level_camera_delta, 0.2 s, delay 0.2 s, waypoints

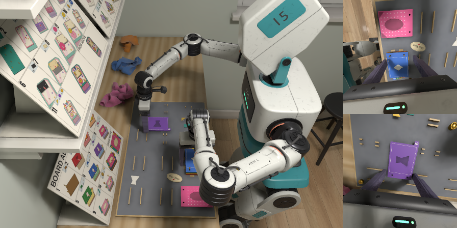R -111 1031 970, 0 100 1, -2 1 -100, 98. L 101 988 707, 0 100 0, -100 0 -7, 94. Base. Camera 1863, 0 71 70, 100 -1 0

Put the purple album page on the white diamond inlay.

R500503500500499500491 L418484431501426500454 B500500500
